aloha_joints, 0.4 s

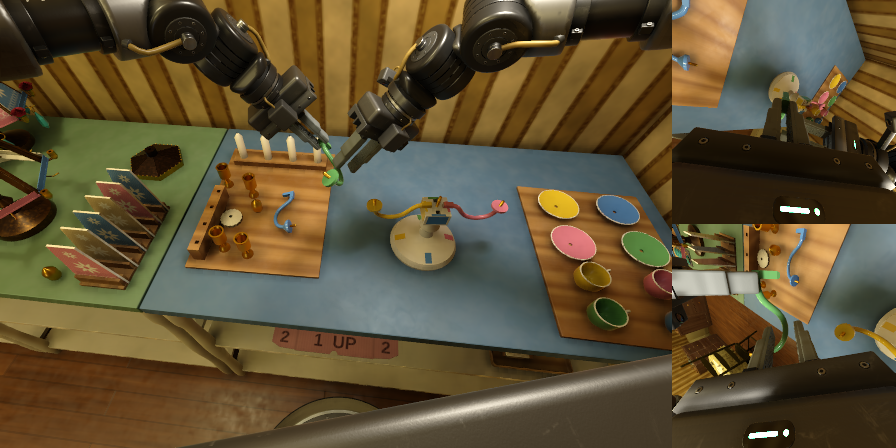R joints 111 35 -116 106 -34 23 -23, 533 -98 998, 0 61 -79, 24 -77 -60, 28. L joints 105 11 -106 80 -41 28 -5, 591 -54 1009, -3 -61 -79, 5 -79 61, 9. Torso joints 691. Base. Camera 124 -11 1378, 59 -10 -80, -16 -99 0
[1.830, 0.198, -1.857, 1.390, -0.709, 0.493, -0.084, 0.08, 1.941, 0.614, -2.022, 1.843, -0.596, 0.409, -0.394, 0.25, 0.691, 0.000, 0.000, 0.000]

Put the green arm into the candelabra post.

[1.867, 0.249, -1.888, 1.470, -0.713, 0.491, -0.184, 0.00, 2.111, 0.670, -2.053, 1.957, -0.775, 0.458, -0.390, 0.25, 0.691, 0.000, 0.000, 0.000]
